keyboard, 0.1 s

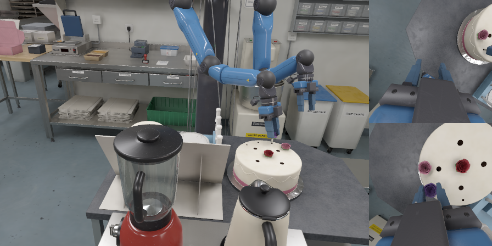R 385 541 1020, 23 94 -25, -75 0 -67, 30. L 567 485 1165, 11 93 -34, -96 0 -29, 46. Base. Camera 696, 1 44 90, 100 -3 0

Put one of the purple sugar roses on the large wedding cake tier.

R> f5 x10
